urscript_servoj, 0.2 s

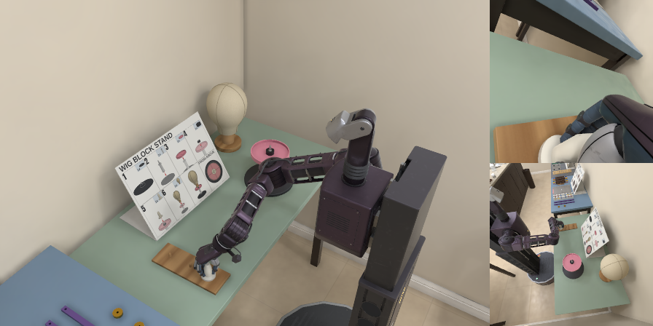R joints 69 -8 -98 90 -145 69 -113, 392 245 29, 0 0 -100, 75 66 0, 18, tips 13 22 104, 18 52 106, 4 52 105, -10 46 102, -23 47 92. Torso joints 578. Base. Camera -241 983 1288, 42 -64 -64, -83 -55 0
servoj([1.2005, -0.1482, -1.7050, 1.5710, -2.5238, 1.1983, -1.9729])
rq_move(199)
set_thumb([0.013, 0.022, 0.104])
set_index([0.018, 0.052, 0.106])
set_middle([0.004, 0.052, 0.105])
set_ring([-0.010, 0.046, 0.102])
set_little([-0.023, 0.047, 0.092])
set_torso([0.578])
set_base([0.000, 0.000, 0.0000])

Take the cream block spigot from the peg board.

servoj([1.2065, -0.1468, -1.7007, 1.5794, -2.5178, 1.2050, -1.9726])
rq_move(246)
set_thumb([0.014, 0.035, 0.101])
set_index([0.017, 0.044, 0.103])
set_middle([0.004, 0.049, 0.104])
set_base([0.000, 0.000, -0.0003])
